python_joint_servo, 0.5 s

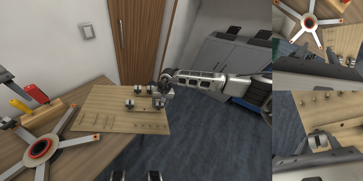R joints 75 34 -95 91 -99 78 -120, 449 -143 65, -6 1 -100, 4 100 1, 64. L joints 79 94 -55 130 -72 108 105, 271 363 307, -1 -1 -100, 91 -40 0, 62. Torso joints 435. Base. Head 0 46. Camera 121 0 529, 69 0 -72, 0 -100 0
right.servo_j([1.315, 0.595, -1.659, 1.582, -1.734, 1.369, -2.095])
right.gripper.move(0.064)
left.servo_j([1.377, 1.638, -0.952, 2.264, -1.264, 1.886, 1.836])
left.gripper.move(0.062)
torso.move(0.435)
base.move(0.000, 0.000, 0.000)
head.move(0.001, 0.803)

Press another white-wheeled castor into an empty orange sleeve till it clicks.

right.servo_j([1.310, 0.594, -1.661, 1.579, -1.738, 1.364, -2.096])
right.gripper.move(0.011)
